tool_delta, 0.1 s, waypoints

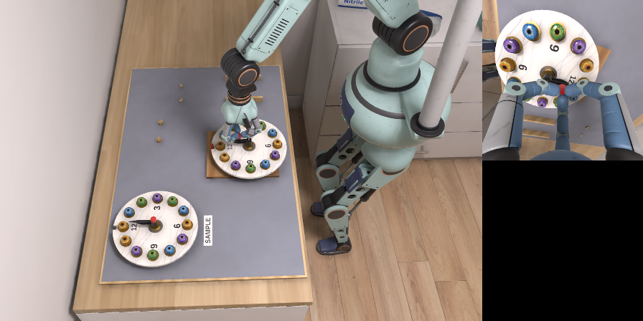R -1 1016 835, -1 100 0, -98 -1 20, 8, tips 0 -13 133, 10 6 132, -10 6 132. Base. Camera 1126, 0 81 59, 100 0 0

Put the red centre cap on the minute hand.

R495473508501500500492t500508495i491494493m509494493 B500500500
